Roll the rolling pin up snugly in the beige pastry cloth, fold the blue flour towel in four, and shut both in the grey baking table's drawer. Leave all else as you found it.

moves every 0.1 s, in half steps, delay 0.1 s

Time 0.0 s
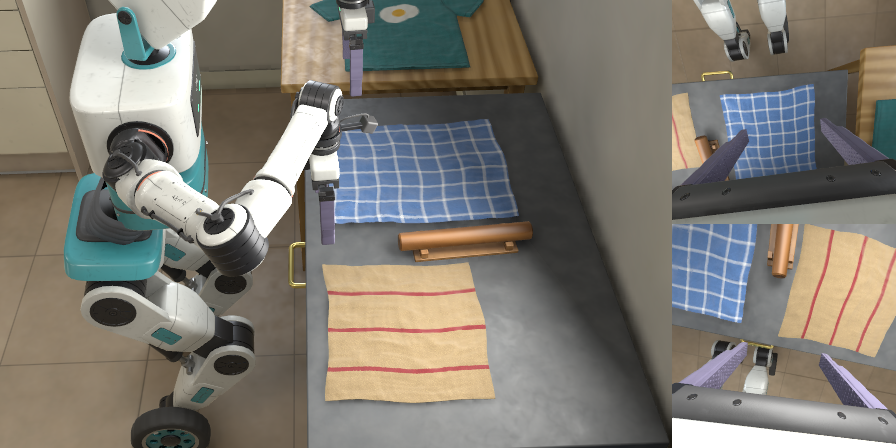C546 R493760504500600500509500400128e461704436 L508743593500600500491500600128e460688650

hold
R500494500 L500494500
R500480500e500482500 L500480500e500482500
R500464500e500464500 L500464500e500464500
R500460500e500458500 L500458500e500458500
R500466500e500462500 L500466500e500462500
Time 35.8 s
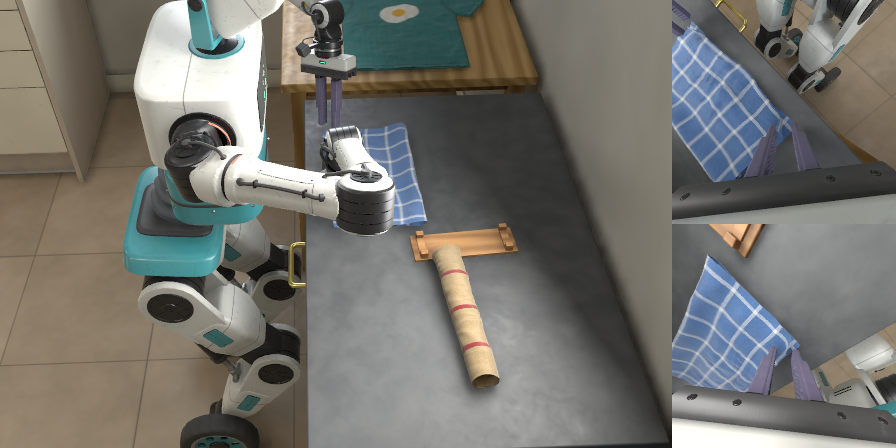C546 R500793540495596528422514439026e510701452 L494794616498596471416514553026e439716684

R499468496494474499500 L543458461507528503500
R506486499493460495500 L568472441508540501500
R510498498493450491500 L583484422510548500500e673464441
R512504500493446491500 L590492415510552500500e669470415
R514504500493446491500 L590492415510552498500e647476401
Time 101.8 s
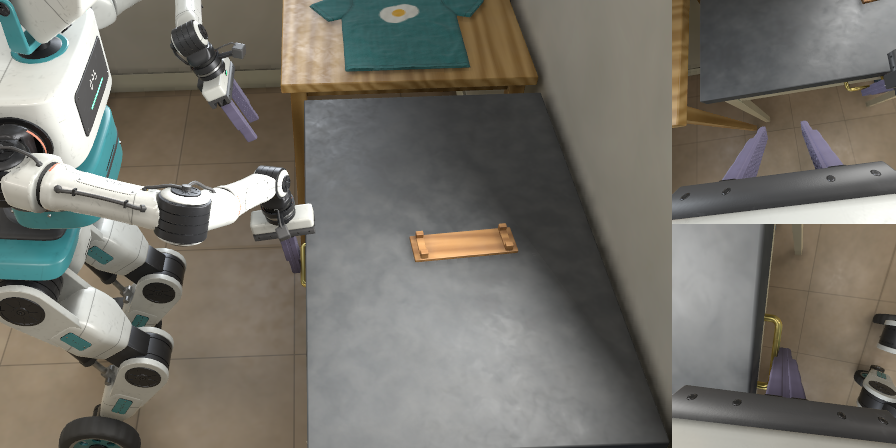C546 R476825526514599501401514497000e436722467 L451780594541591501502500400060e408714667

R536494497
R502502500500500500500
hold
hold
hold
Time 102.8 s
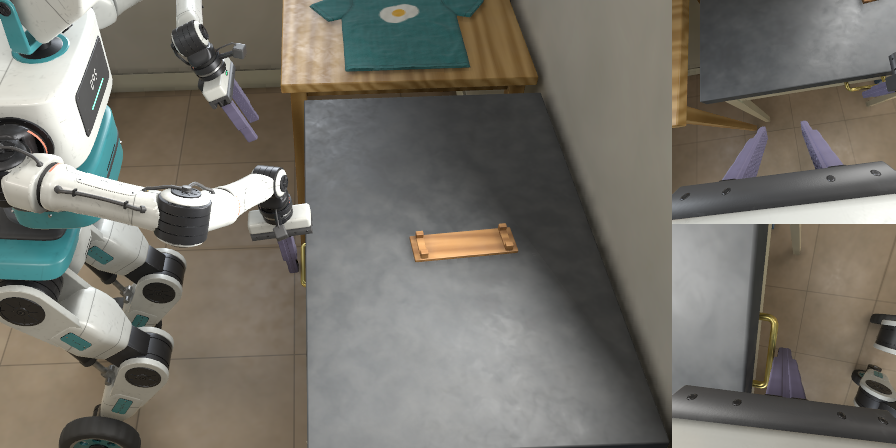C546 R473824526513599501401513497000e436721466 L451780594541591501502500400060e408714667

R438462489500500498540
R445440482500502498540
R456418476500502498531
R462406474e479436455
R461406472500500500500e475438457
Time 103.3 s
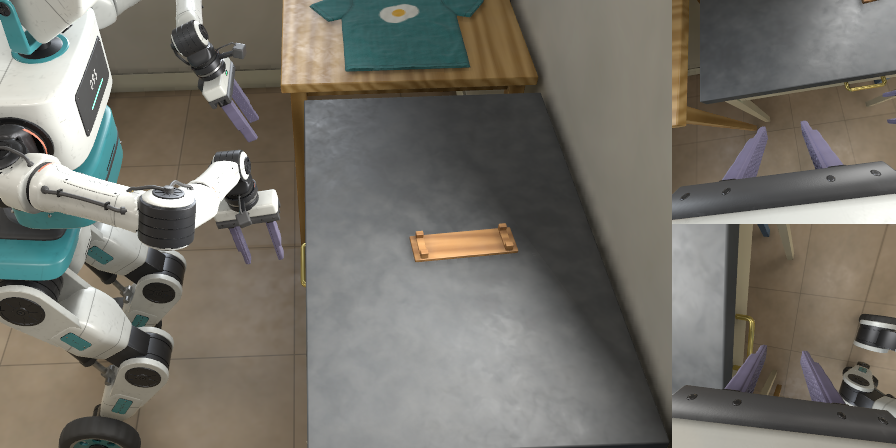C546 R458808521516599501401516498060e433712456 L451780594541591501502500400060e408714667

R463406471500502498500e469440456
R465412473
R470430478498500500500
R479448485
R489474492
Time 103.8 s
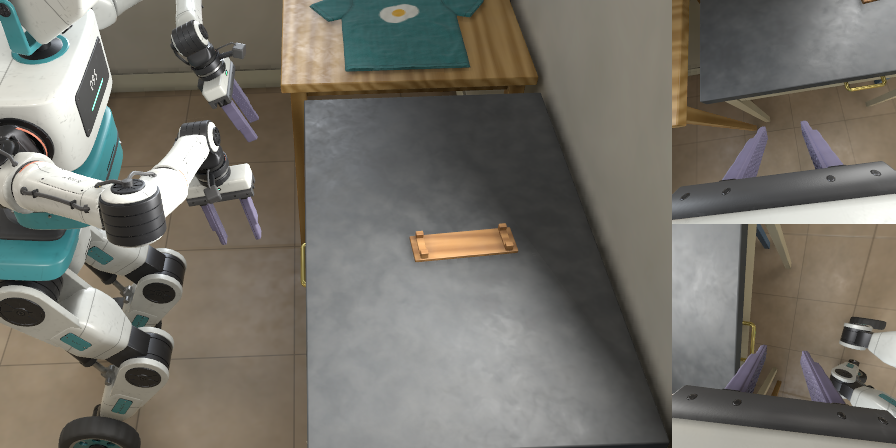C546 R450787515518598501402518499060e425697444 L451780594541591501502500400060e408714667

R498492498
hold
hold
hold
hold
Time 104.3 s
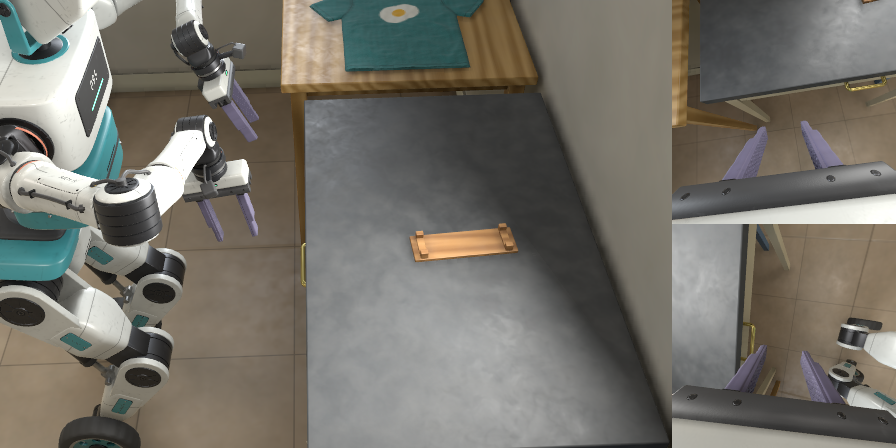C546 R448784514518598500402518498060e424695443 L451780594541591501502500400060e408714667

hold
hold
hold
hold
hold
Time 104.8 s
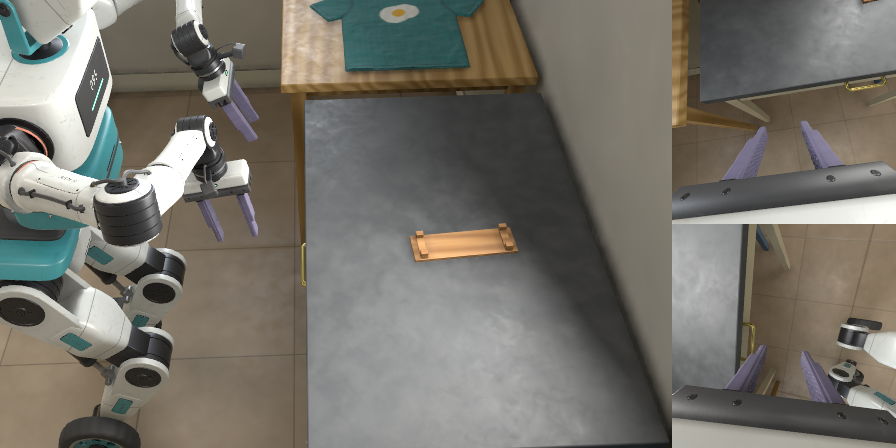C546 R448784514517598500402517498060e424695443 L451780594541591501502500400060e408714667

done
